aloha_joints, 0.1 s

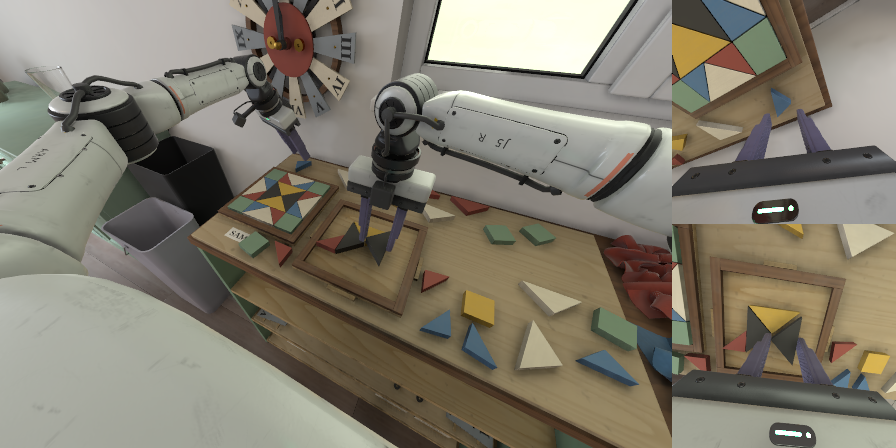R joints 97 -6 -91 70 -82 91 75, 448 96 66, -1 0 -100, 0 -100 0, 48. L joints 94 47 -95 47 102 -67 -22, 680 439 64, 40 -14 -90, 34 94 1, 48. Torso joints 296. Base. Head 27 46. Camera 142 36 425, 62 31 -72, 45 -89 0
[1.644, 0.815, -1.661, 0.813, 1.784, -1.165, -0.380, 0.38, 1.697, -0.099, -1.590, 1.214, -1.436, 1.582, 1.313, 0.37, 0.296, 0.000, 0.000, 0.000, 0.469, 0.808]

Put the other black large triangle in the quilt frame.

[1.618, 0.823, -1.656, 0.823, 1.781, -1.142, -0.381, 0.38, 1.685, -0.097, -1.598, 1.217, -1.444, 1.572, 1.312, 0.33, 0.295, 0.000, 0.000, 0.000, 0.471, 0.806]
